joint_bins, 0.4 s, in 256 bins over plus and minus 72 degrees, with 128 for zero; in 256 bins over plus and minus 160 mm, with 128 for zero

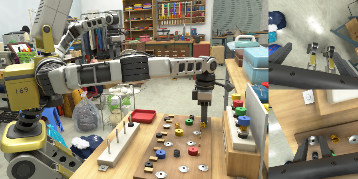R joints 101 44 -110 56 -77 84 -129, 561 -383 23, 0 0 -100, -65 -76 0, 30. L joints 135 44 -110 99 123 -97 52, 404 199 212, 0 0 -100, 0 -100 0, 110. Torso joints 283. Base. Camera 32 -1014 377, 35 89 -27, 92 -38 -6

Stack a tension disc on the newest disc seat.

130 128 128 128 128 130 128 1 128 128 128 128 128 128 128 255 128 128 128 128
